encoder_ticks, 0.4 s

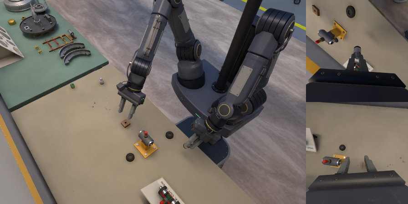R joints -26 27 -8 106 -34 26 25, 528 -73 174, 49 16 -86, 31 -95 0, 46. L joints 94 -28 83 143 82 20 -45, 373 197 140, 55 -12 -82, -50 75 -44, 13. Torso joints 527. Base. Camera 751 431 946, -37 -50 -79, -82 57 2
1747,2357,1958,3253,1661,2344,2333,46,3121,1731,2995,3673,2978,2272,1541,13,527,0,0,2048

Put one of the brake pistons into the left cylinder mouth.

1885,2338,1952,3242,1692,2320,2240,46,3156,2000,2886,3658,2951,2371,1457,8,527,0,0,2048
